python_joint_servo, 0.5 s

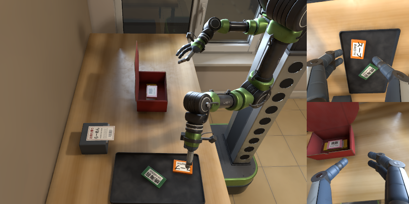R joints -4 -46 140 50 -53 66, 343 -139 149, 72 2 -70, -6 -99 -9, 47, tips 0 -33 145, 12 32 146, -12 32 147. L joints 28 -6 120 -30 -87 -135, 380 443 106, -1 0 -100, 19 98 0, 70, tips 0 44 145, 12 -43 147, -12 -43 147. Torso joints 659. Base. Camera 568 948 928, -6 -69 -72, -100 5 3
right.servo_j([-0.068, -0.806, 2.441, 0.871, -0.931, 1.146])
right.gripper.move(0.047)
right.move_thumb(0.000, -0.033, 0.145)
right.move_index(0.012, 0.032, 0.146)
right.move_middle(-0.012, 0.032, 0.147)
left.servo_j([0.488, -0.105, 2.099, -0.525, -1.524, -2.352])
left.gripper.move(0.070)
left.move_thumb(0.000, 0.044, 0.145)
left.move_index(0.012, -0.043, 0.147)
left.move_middle(-0.012, -0.043, 0.147)
torso.move(0.659)
base.move(0.000, 0.000, 0.000)

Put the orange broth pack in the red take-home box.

right.gripper.move(0.048)
left.servo_j([0.477, -0.122, 1.869, -0.534, -1.329, -2.208])
left.gripper.move(0.071)
left.move_index(0.012, -0.044, 0.147)
left.move_middle(-0.012, -0.044, 0.147)
